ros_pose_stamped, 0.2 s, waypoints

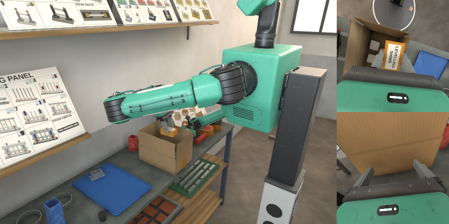R 521 -96 865, -3 98 -22, 100 3 0, 110. L 454 84 1040, -30 -4 -95, -17 99 1, 47. Base. Camera -259 976 1619, 58 -72 -39, -78 -63 1
right_pose: {position: {x: 0.5215, y: -0.0960, z: 0.8652}, orientation: {x: -0.543, y: -0.559, z: -0.437, w: 0.448}}
right_gripper: {position: 0.1099}
left_pose: {position: {x: 0.4543, y: 0.0842, z: 1.0402}, orientation: {x: 0.084, y: -0.984, z: 0.008, w: 0.154}}
left_gripper: {position: 0.0466}
base: {forward: 0.0000, left: 0.0000, turn_left: 0.000}

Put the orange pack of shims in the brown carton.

right_pose: {position: {x: 0.5214, y: -0.0964, z: 0.8652}, orientation: {x: -0.544, y: -0.559, z: -0.437, w: 0.448}}
left_pose: {position: {x: 0.4471, y: 0.0532, z: 1.0152}, orientation: {x: 0.034, y: -0.987, z: 0.003, w: 0.155}}
left_gripper: {position: 0.0422}
base: {forward: 0.0000, left: 0.0001, turn_left: 0.000}
